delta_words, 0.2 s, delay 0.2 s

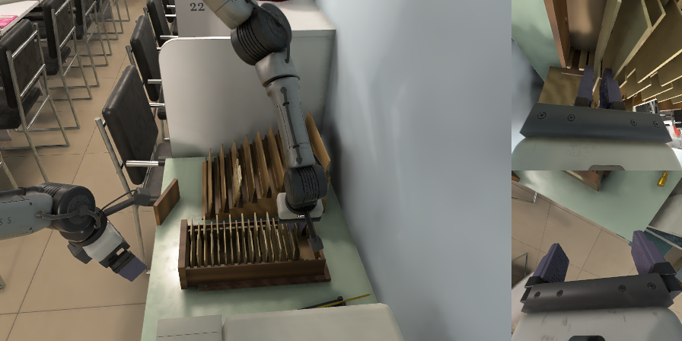R -243 582 496, 29 92 26, 66 0 -75, 94. L 103 681 680, -3 95 31, -99 0 -10, 14. Base. Camera 780, 1 61 79, 100 -1 0

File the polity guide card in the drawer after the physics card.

R right 0 L left 7 up 38 away 8 tipnear 1 B500500500
